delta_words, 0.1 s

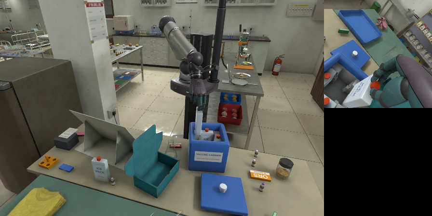R 181 457 858, 0 100 -2, 3 -2 -100, 10, tips 15 34 124, 25 58 125, 7 60 125, -10 43 56, -22 42 51. Base. Camera 793, -1 47 88, 100 1 0

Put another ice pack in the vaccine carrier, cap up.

R right 1 down 28 tipnear 1 tipleft 1 close 10t502520492i497490496m499490495r500500500l501499501
